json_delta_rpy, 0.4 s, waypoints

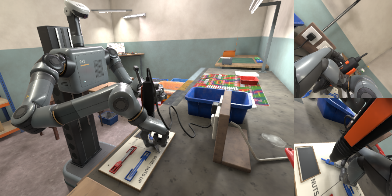R 644 -266 12, -1 -1 -100, 84 54 -2, 0, tips 17 34 108, 24 53 109, 6 45 63, -13 39 58. L 600 -226 186, 14 -99 4, -99 -14 -2, 37, tips 17 -22 124, 26 -75 125, 6 -75 124, -13 -38 60. Base. Camera 816 -664 370, -42 83 -37, 90 43 -5

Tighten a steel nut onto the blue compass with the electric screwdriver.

{"right": {"position": {"x": -0.6, "y": 0.3, "z": -1.0}, "thumb": {"thumb_x": 1.4, "thumb_y": 7.9, "thumb_z": -3.6}, "index": {"index_x": -1.0, "index_y": -7.5, "index_z": -4.7}, "middle": {"middle_x": 0.0, "middle_y": 0.0, "middle_z": -0.1}, "ring": {"ring_x": -0.2, "ring_y": 0.5, "ring_z": -0.1}}, "left": {"position": {"x": -1.0, "y": 0.5, "z": 0.8}, "rotation": {"roll": -0.1, "pitch": -0.1, "yaw": 0.0}, "grip": 0.24, "thumb": {"thumb_x": 5.2, "thumb_y": -35.2, "thumb_z": -12.1}, "index": {"index_x": -2.0, "index_y": 18.2, "index_z": -4.8}, "middle": {"middle_x": 0.0, "middle_y": 16.8, "middle_z": -5.4}, "ring": {"ring_x": -0.3, "ring_y": -0.3, "ring_z": -0.7}}, "base": {"forward": -0.3, "left": 0.0, "turn_left": 0.0}}
